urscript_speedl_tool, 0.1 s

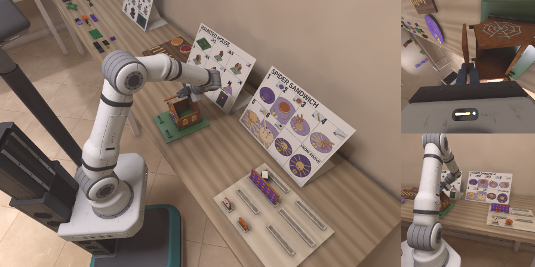R -132 765 837, -64 66 40, 33 70 -63, 6. Base. Camera 912, -4 78 62, 100 5 0

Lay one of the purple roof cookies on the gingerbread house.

speedl(in_tool([0.013, 0.017, 0.007, 0.09, 0.08, 0.01]), a=5)
rq_move(254)
set_base([0.000, 0.000, 0.00])
